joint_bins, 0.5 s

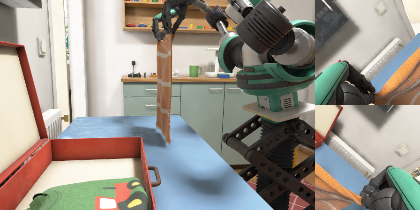R joints 9 135 42 117 113 -63 50, 468 -158 415, 8 1 -100, 99 8 8, 0, tips 16 45 123, 22 56 127, 5 40 121, -13 47 121, -28 49 109. L joints 109 41 -48 119 73 -104 54, 468 92 420, 17 -5 -98, -95 24 -17, 0, tips 15 -39 125, 22 -53 127, 5 -51 127, -13 -47 122, -28 -49 109. Torso joints 159. Base. Camera 630 948 304, -13 -98 -17, -99 13 1

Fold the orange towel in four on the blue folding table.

118 133 125 123 120 139 129 0 128 128 128 128 128 128 128 128 128 128 128 128 128 128 128 123 126 122 119 119 135 122 0 128 128 128 128 128 128 128 128 128 128 128 128 128 128 128 128 128 128 128
